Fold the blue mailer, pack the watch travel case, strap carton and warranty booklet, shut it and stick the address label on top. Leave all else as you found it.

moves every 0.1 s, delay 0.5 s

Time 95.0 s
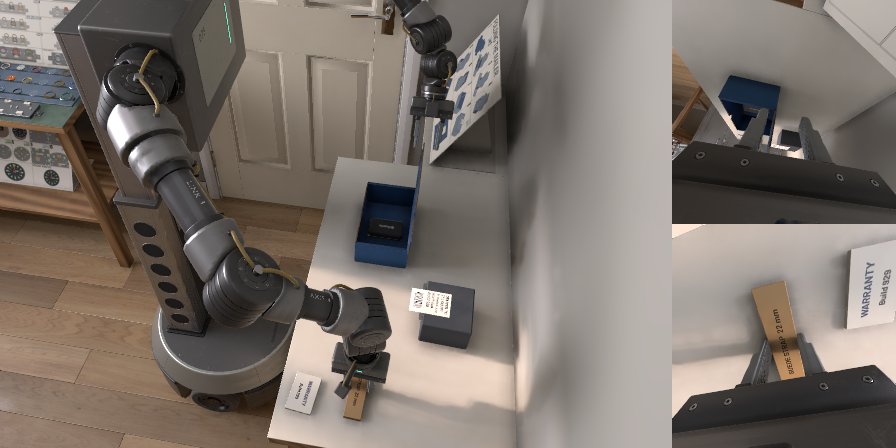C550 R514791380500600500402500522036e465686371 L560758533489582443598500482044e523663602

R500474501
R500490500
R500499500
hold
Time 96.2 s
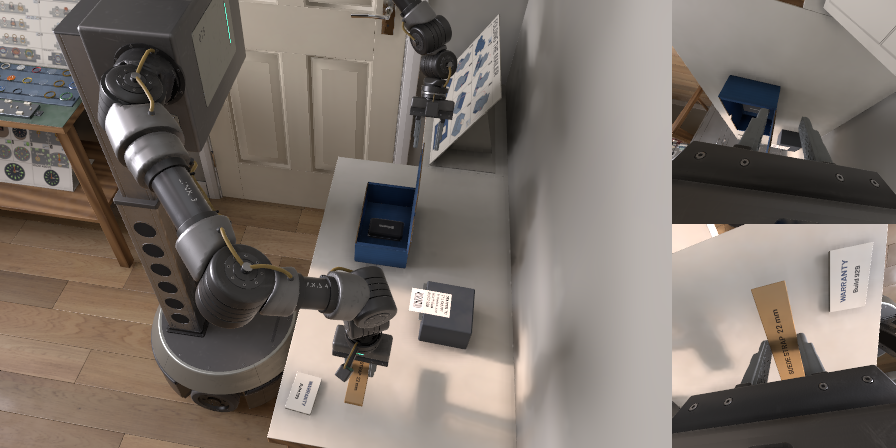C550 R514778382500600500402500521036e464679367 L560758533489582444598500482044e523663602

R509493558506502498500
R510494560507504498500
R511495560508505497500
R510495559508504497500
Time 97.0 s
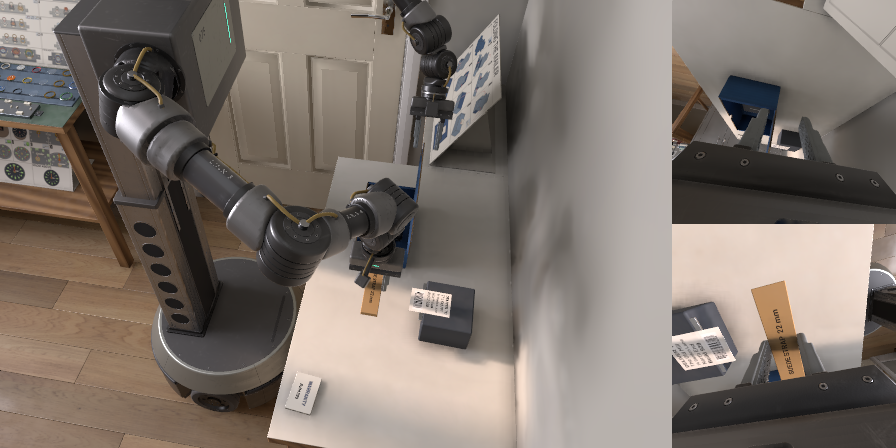C550 R523769433500600505402499519036e484678386 L560758533489582444598500482044e523663602

R509503556493497501500e529491566
R510505554492496502500e524495572
R508509550492497502500e516498571
R506518536494498501500e508504558
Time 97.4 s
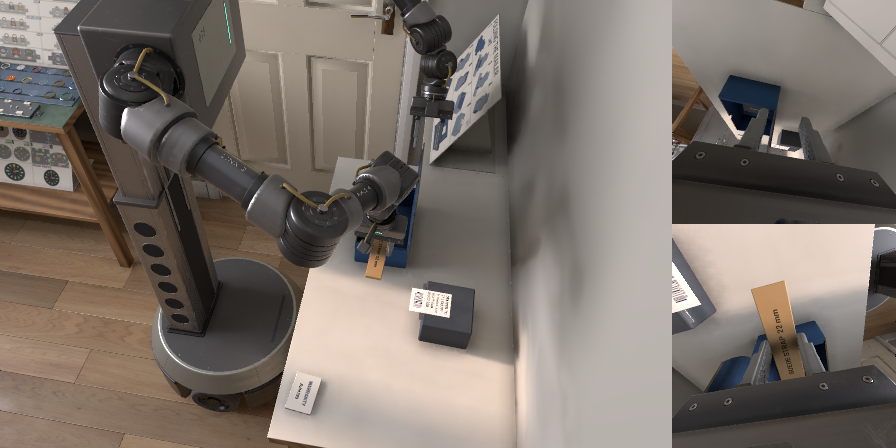C550 R527768454503599513403500523036e491682397 L560758533489582444598500482044e523663602

R504528522e501512541
R502534509499499500500
R500533502
R500522499
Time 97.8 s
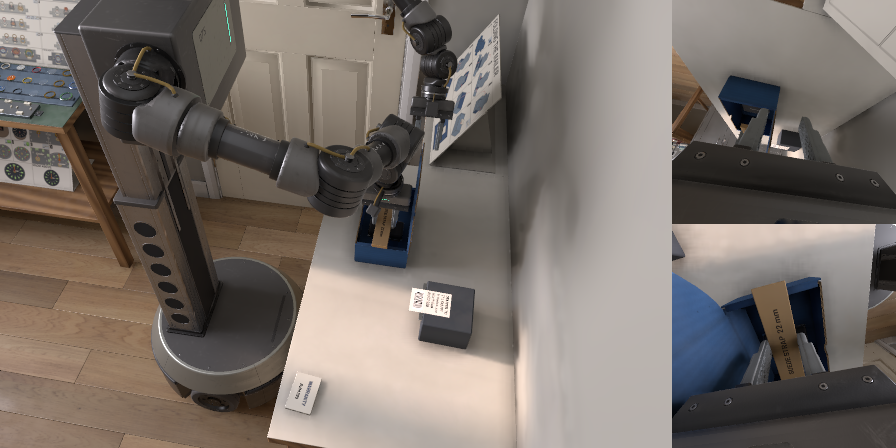C550 R531770480501600505402500519036e502680423 L560758533489582443598500482044e523663602

R500509499500500499512
R500501500
hold
hold
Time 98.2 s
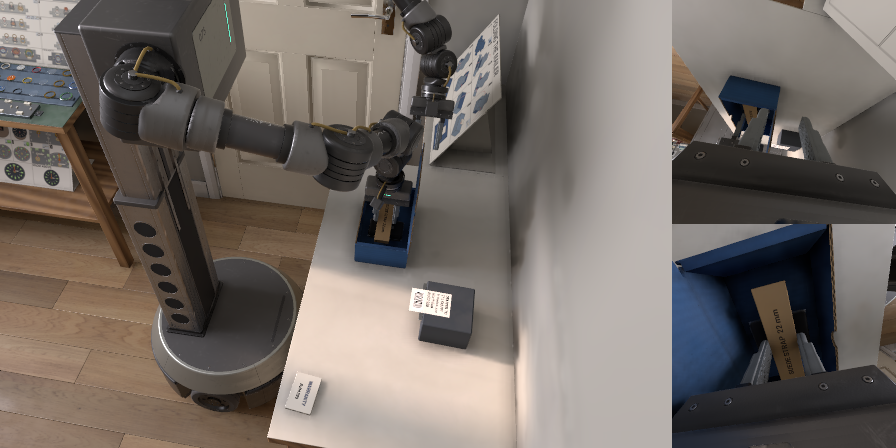C550 R532781488499600500402499518036e503684442 L560758533489582443598500482044e523663602

hold
hold
hold
R500478499
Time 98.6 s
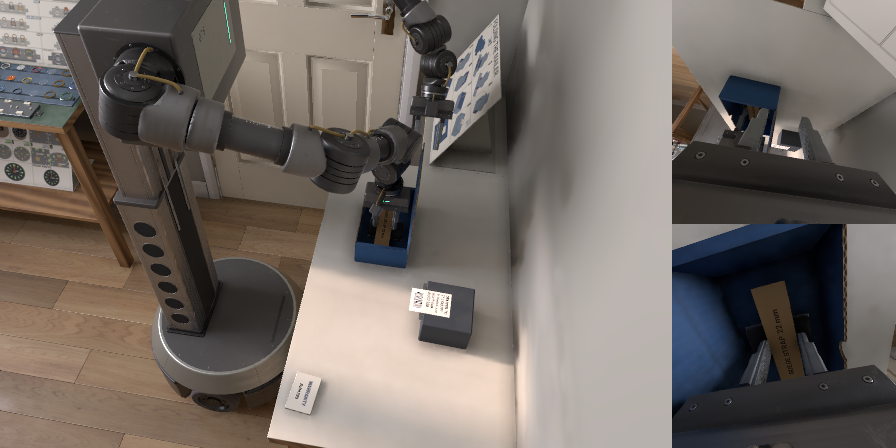C550 R532785488500600499402500518039e502687444 L560758533489582443598500482044e523663602

R498458496500500500503
R493457482500501500500
R486472466500501500505e503475458
R481486454500501501500e497481449
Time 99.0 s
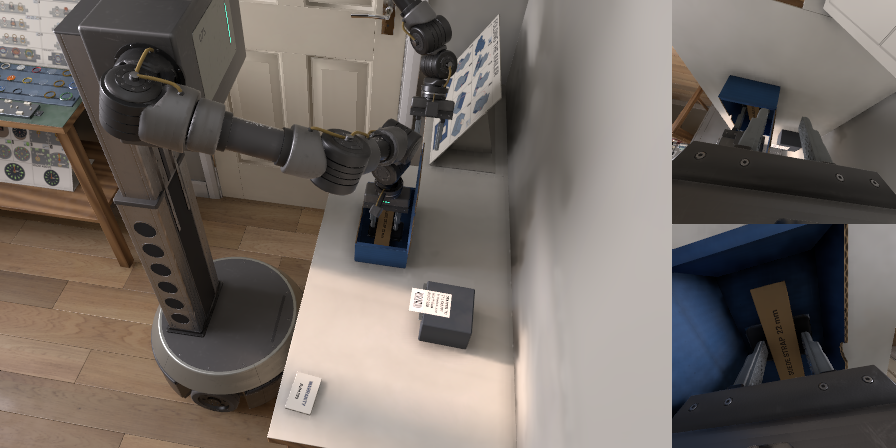C550 R532785488500600500402500517048e502687444 L560758533489582443598500482044e523663602

R478496449500501501500e491490446
R476502447500502501500e486498446
R477502448500501501505
R478502450500501501500
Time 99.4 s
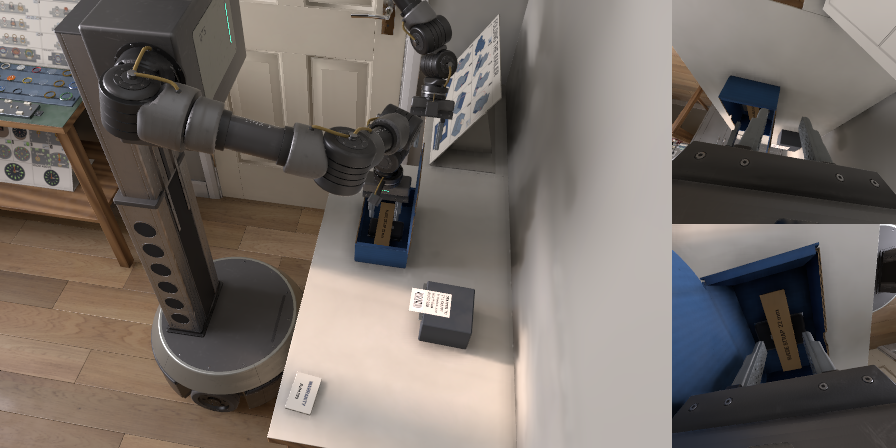C550 R530772484501600500402501518053e504680437 L560758533489582443598500482044e523663602

R478502450500501500503
R477502449500501500500
R478502449500502500503
R478502449e471494458
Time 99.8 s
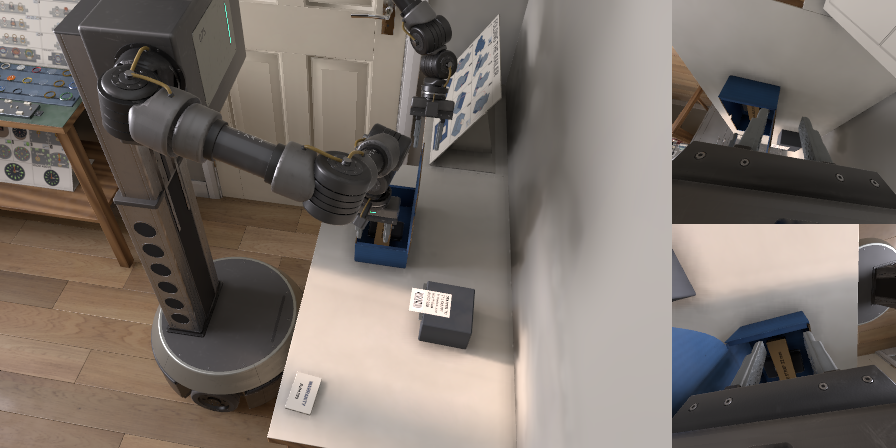C550 R522770463500600500402500520058e501675415 L560758533489582443598500482044e523663602

R478502450500501500503
R478502450500501500500
R478502450
R478502450500501501500
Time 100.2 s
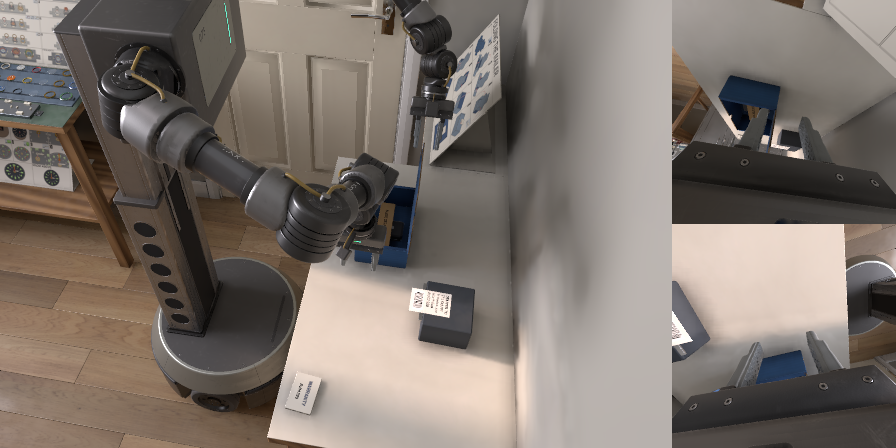C550 R513771443500600500402500521064e492675395 L560758533489582443598500482044e523663602

R478502450500502501505
R478502449e461492472
R478501449500501500503e460490474
R478501450500501499500e460490477
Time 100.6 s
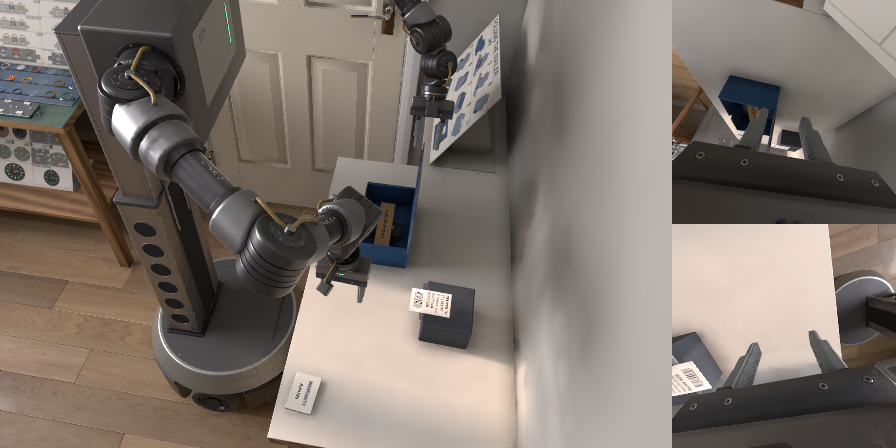C550 R504772422501600500403500523067e479673377 L560758533489582443598500482044e523663602

R478502450499502499503
R478502450
R479502452500501500500
R487501470
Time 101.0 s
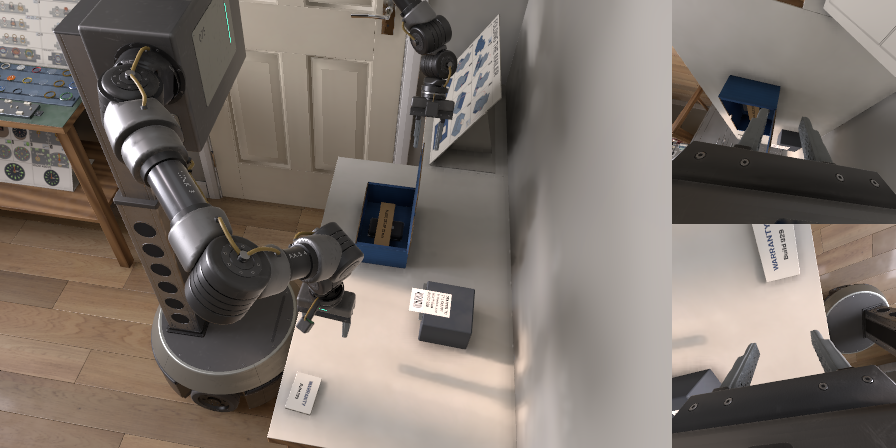C550 R495773401500600500403499525075e462671364 L560758533489582443598500482044e523663602

R495500489
hold
hold
hold
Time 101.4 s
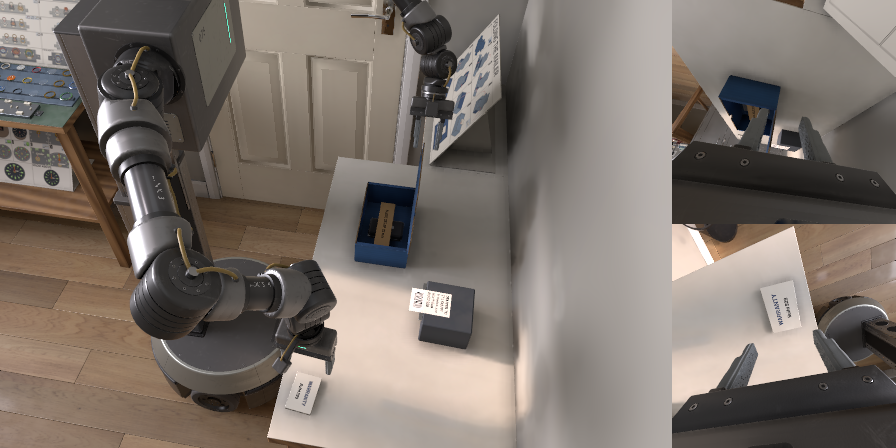C550 R486773380500600500404500527078e446667356 L560758533489582443598500482044e523663602

hold
R500516500
R502532500
R502536500
